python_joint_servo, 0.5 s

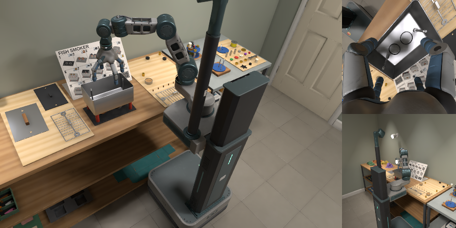R joints 3 -62 22 79 3 78 55, 448 352 251, 1 0 -100, 100 2 1, 143, tips 0 -81 158, 82 0 158, 0 81 158, -82 0 158. Torso joints 593. Base. Camera -636 827 1063, 55 -48 -68, -59 -80 9
arm.servo_j([0.045, -1.078, 0.388, 1.382, 0.054, 1.364, 0.965])
arm.gripper.move(0.143)
arm.move_thumb(0.000, -0.081, 0.158)
arm.move_index(0.082, 0.000, 0.158)
arm.move_middle(0.000, 0.081, 0.158)
arm.move_ring(-0.082, 0.000, 0.158)
torso.move(0.593)
base.move(0.000, 0.000, 0.000)

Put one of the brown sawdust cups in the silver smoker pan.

arm.servo_j([0.304, -1.158, 0.279, 1.547, 0.041, 1.312, 0.683])
arm.gripper.move(0.101)
arm.move_thumb(0.000, -0.058, 0.158)
arm.move_index(0.062, 0.000, 0.158)
arm.move_middle(0.000, 0.059, 0.158)
arm.move_ring(-0.062, 0.000, 0.158)
